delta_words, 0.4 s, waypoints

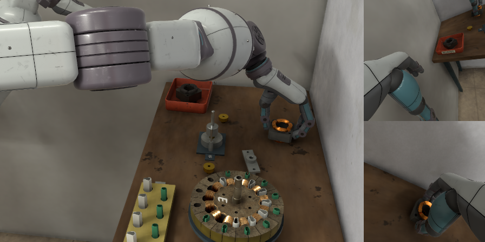R 257 618 883, 0 100 -1, 95 0 -32, 53, tips 21 22 153, 30 94 155, 6 95 154. L -272 514 1124, 0 100 0, -89 0 -45, 119, tips 21 14 152, 30 -130 154, 6 -130 154. Base. Camera 652, 0 56 83, 100 0 0

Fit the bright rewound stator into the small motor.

R left 1 up 31 cw 1 close 14t502530493i500479496m500489498 L right 0 B500500500
